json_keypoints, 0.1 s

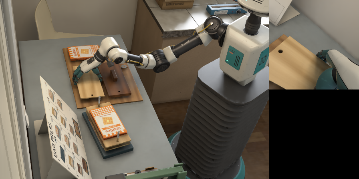R 630 -445 38, -2 1 -100, 91 -42 -2, 96, tips 15 -17 121, 21 112 120, 4 111 123, -13 111 120, -29 105 102. Base. Camera 1468 654 1251, -55 -51 -67, -75 65 12
{"arm": {"points": [632.4, -446.2, 157.9, 577.8, -420.9, 38.9, 683.0, -469.8, 36.8], "thumb": [14.8, -16.7, 120.6], "index": [20.9, 111.6, 120.5], "middle": [3.7, 111.0, 122.6], "ring": [-12.8, 111.0, 119.7], "little": [-28.5, 104.6, 101.7]}, "base": [0.0, 0.0, 0.000]}

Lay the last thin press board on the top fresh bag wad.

{"arm": {"points": [632.3, -446.4, 179.8, 577.9, -421.3, 60.8, 682.6, -470.0, 58.7], "thumb": [13.5, -10.0, 122.5], "index": [20.9, 106.3, 122.4], "middle": [3.7, 109.6, 123.0], "ring": [-12.8, 108.2, 120.6]}, "base": [0.1, 0.2, 0.000]}
